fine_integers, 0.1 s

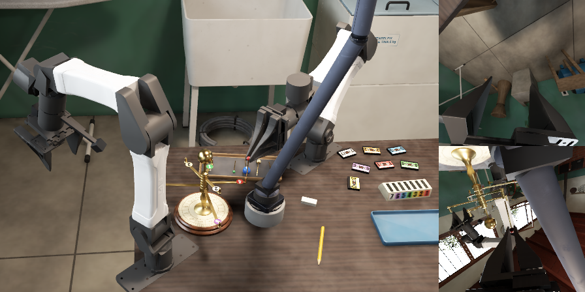R 35 32 180, -3 100 -8, -100 -3 2, 9. L 349 349 163, 31 3 -95, -17 99 -2, 75. Camera -591 815 946, 55 -59 -59, -71 -70 4
3488,3176,17995,-12808,12701,12056,861,34855,34918,16262,-2416,28172,42,7500

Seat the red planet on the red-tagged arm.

3483,3225,17798,-12857,12743,12019,604,34860,34912,16266,-2401,28169,40,7500
